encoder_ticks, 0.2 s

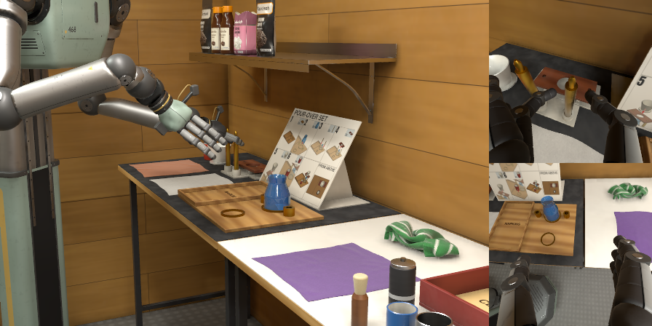R joints 21 36 -24 112 -65 -30 150, 550 -98 1055, 44 55 -71, 79 -62 1, 126, tips 0 -75 145, 23 74 147, 0 74 147, -23 74 147. L joints -27 8 15 107 43 -33 107, 356 599 936, 41 78 -47, 88 -47 -1, 45, tips 0 32 145, 23 -103 129, 0 -30 147, -23 -100 132. Torso joints 913. Base. Camera 1241 -1574 1333, -36 91 -20, 93 36 -1
2289,2462,1772,3320,1306,1706,3749,126,0,-75,145,23,74,147,0,74,147,-23,74,147,1745,2141,2213,3263,2534,1672,3263,45,0,32,145,23,-103,129,0,-30,147,-23,-100,132,913,0,0,2048

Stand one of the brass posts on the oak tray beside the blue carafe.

2289,2463,1773,3321,1306,1707,3749,126,0,-75,145,23,74,147,0,74,147,-23,74,147,1747,2144,2216,3258,2528,1672,3268,32,0,23,143,23,-100,132,0,-17,144,-23,-101,131,913,0,0,2048
